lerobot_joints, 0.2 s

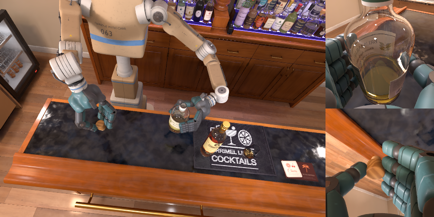R joints 79 -2 53 25 -108 -104, 684 77 283, 19 28 -94, -74 67 5, 25, tips 0 -36 179, 43 15 183, 14 15 183, -14 15 184, -43 15 183. L joints 6 61 78 134 -66 6, 547 420 152, 53 -80 -26, -83 -55 1, 80, tips 0 56 180, 43 -50 184, 14 -50 184, -14 -50 184, -43 -50 184. Torso joints 732. Camera 1051 314 972, -56 2 -83, -9 99 8
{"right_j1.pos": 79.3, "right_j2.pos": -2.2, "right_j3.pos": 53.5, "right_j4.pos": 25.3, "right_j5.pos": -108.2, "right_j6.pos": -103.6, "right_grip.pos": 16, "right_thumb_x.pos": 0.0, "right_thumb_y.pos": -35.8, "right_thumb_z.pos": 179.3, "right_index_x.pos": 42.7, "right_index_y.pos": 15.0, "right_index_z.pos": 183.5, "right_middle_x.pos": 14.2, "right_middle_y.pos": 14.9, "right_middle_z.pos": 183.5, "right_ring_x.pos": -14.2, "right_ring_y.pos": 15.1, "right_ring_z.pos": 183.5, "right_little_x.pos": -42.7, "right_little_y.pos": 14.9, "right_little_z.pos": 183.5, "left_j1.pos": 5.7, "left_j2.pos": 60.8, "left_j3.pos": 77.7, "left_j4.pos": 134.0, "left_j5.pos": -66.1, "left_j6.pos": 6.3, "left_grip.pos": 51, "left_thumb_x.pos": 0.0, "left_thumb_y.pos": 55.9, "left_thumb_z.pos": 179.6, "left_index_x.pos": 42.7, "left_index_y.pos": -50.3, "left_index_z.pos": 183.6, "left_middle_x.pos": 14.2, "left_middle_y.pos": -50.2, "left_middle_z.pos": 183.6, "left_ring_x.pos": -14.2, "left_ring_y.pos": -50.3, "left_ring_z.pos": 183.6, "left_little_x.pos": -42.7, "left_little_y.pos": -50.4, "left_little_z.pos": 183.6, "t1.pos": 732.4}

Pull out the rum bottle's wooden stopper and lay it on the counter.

{"right_j1.pos": 73.6, "right_j2.pos": -3.1, "right_j3.pos": 57.5, "right_j4.pos": 22.6, "right_j5.pos": -108.4, "right_j6.pos": -107.0, "right_grip.pos": 7, "right_thumb_x.pos": 0.0, "right_thumb_y.pos": 1.4, "right_thumb_z.pos": 163.8, "right_index_x.pos": 42.7, "right_index_y.pos": -2.7, "right_index_z.pos": 175.7, "right_middle_x.pos": 14.2, "right_middle_y.pos": -2.7, "right_middle_z.pos": 175.7, "right_ring_x.pos": -14.2, "right_ring_y.pos": -2.6, "right_ring_z.pos": 175.8, "right_little_x.pos": -42.7, "right_little_y.pos": -2.7, "right_little_z.pos": 175.7, "left_j1.pos": -0.1, "left_j2.pos": 66.3, "left_j3.pos": 75.5, "left_j4.pos": 142.4, "left_j5.pos": -65.7, "left_j6.pos": 1.0, "left_grip.pos": 42, "left_thumb_x.pos": 0.0, "left_thumb_y.pos": 14.8, "left_thumb_z.pos": 170.9, "left_index_x.pos": 42.7, "left_index_y.pos": -29.6, "left_index_z.pos": 180.6, "left_middle_x.pos": 14.2, "left_middle_y.pos": -29.5, "left_middle_z.pos": 180.6, "left_ring_x.pos": -14.2, "left_ring_y.pos": -28.6, "left_ring_z.pos": 180.6, "left_little_x.pos": -42.7, "left_little_y.pos": -28.7, "left_little_z.pos": 180.6, "t1.pos": 732.5}
